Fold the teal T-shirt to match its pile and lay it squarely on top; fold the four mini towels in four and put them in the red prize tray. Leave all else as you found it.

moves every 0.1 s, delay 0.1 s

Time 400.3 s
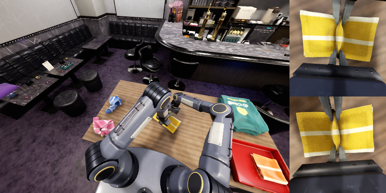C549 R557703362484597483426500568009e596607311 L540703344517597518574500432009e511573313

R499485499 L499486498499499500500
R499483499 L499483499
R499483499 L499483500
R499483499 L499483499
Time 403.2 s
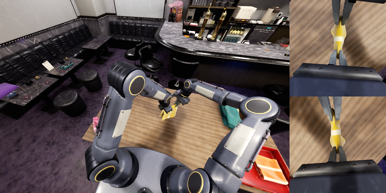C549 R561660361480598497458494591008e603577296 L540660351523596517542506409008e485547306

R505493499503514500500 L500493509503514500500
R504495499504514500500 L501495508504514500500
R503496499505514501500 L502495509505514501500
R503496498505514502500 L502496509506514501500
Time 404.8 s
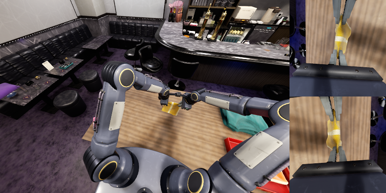C549 R566656360484592535523470592008e603559279 L543656365530592523477531408007e476551317

hold
hold
hold
B500499500
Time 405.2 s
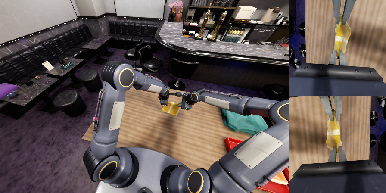C549 R567656359483592535523470592008e603559279 L543656365531592523477531408007e476551317

B498494500
B496486500
B494477500
B492470500
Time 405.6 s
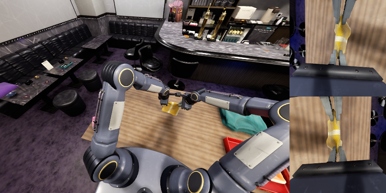C549 R567656359484592534523470592008e603559279 L543656365531592523477531408007e476551317

B489463500
B487456500
B486450500
B485445500
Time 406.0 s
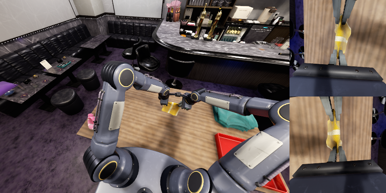C549 R567656359484592535523470592008e601559280 L543656365531592523477531408007e474551318

B483439500
B482435500
B481432500
B479428501
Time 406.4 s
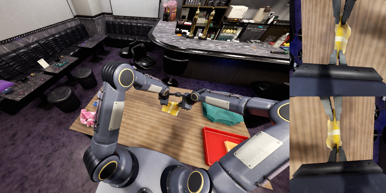C549 R567656359484592534523470592008e600559281 L543656365531592523477531408007e473551318

B479428501
B479427500
B480428500
B480429500
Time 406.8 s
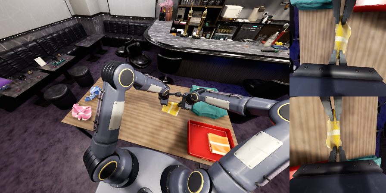C549 R566656360483592535523470592008e599559281 L543656365531592523477531408007e472551319

B480429500
B481433500
B482436500
B483441500
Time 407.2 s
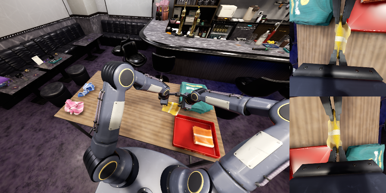C549 R566656360483592535523470592008e603559279 L543656365531592523477531408007e476551317

B485446500
B487453500
B489459500
B490467500
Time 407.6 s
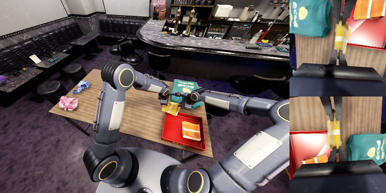C549 R566656360483592535523470592008e600559280 L543656366530592523477531408007e473551318

B492474500
B495482500
B498490500
hold
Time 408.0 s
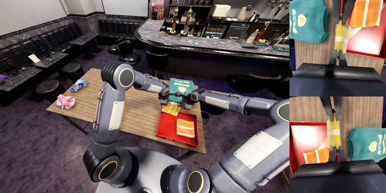C549 R566656360483592535523470592008e602559280 L543656366530592523477531408007e475551318

hold
hold
hold
hold
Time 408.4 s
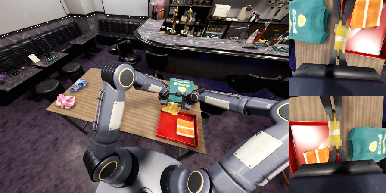C549 R567656359483592535523470592008e603559279 L543656365531592523477531408007e476551317

hold
hold
hold
R499503499502500500500 L499502499502500500500
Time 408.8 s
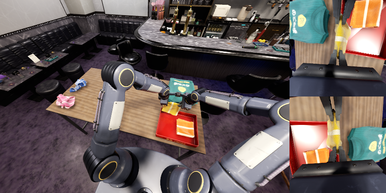C549 R567656359483592535523470592008e603559279 L543656365531592523477531408007e476551317

R499506500503500499500 L499506500503500499500
R499511500505501498500 L499511500505501499500
R498514501507501498500 L498514501507501498500
R498516500508500498500 L498515500508500498500
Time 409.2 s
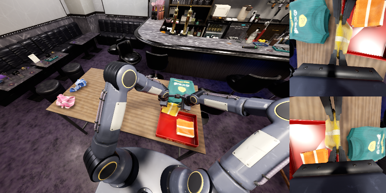C549 R566660360485591539523465591008e602558280 L543659366532591527477535409007e478552316

R498516501508500498500 L498516500508500498500
R498516501508500498500 L498516500508500498500
R497516501507500498500 L498515501507500498500
R496515499505500499500 L498512501506500498500
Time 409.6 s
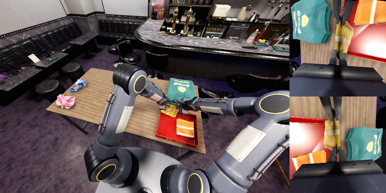C549 R566667361487586549522455586008e595556284 L542666366534587537478545414007e486553313

R498508499504500499500 L498509500505500499500
R501501500503500499500
hold
L500499500
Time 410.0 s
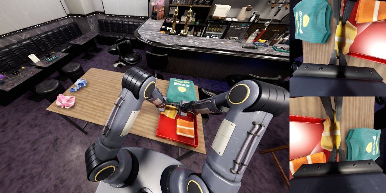C549 R566670361488584553521450584008e576552292 L542670366535584541479550416007e494554310

hold
hold
hold
hold
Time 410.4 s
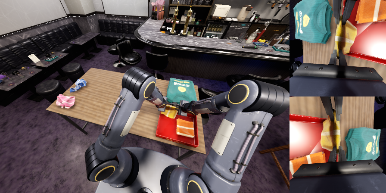C549 R566670361488584553521450584008e575552292 L542670367535584541479550416007e494554310

hold
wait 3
R498501496502500500500 L499501497502500499500
R498503493503500499500 L499503493503500499500
R498505490504500498500 L498506489504500499500
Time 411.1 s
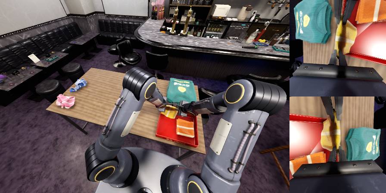C549 R565670360488584553521450584008e573551292 L542670366536584542479551416007e494554309

R499507488505501498500 L498508487505500499500
R498508487506500498500 L498509486506500498500
R498508487506500498500 L497508486505499498500
R497508486505500499500 L497508486505499499500
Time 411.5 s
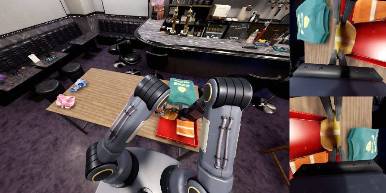C549 R565674355490580560520443580008e555553298 L541674360537580548481557420007e507557299

R496508486504500499500 L496508486504500499500
R496508485503500499500e482511509 L496508485503500499500
R496508485503500499500e483511509 L496508485503500499500
R495508485e487511509 L496508485
